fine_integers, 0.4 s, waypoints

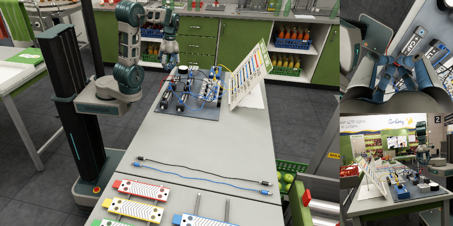R 348 199 1001, -6 -3 -100, 95 -31 -5, 19, tips 0 -21 155, 17 0 155, 0 18 154, -17 0 155. Base. Camera 572 -1043 1584, -14 80 -59, 99 17 -1
34822,19854,100078,-25260,-18419,1092,1948,0,-2060,15544,1725,0,15458,0,1788,15444,-1666,0,15466,0,0,0

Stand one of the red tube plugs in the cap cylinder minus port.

34531,17967,98330,-27219,-15619,48,2708,0,-2294,15711,2318,0,15750,0,2384,15743,-2371,0,15761,-4,0,-1
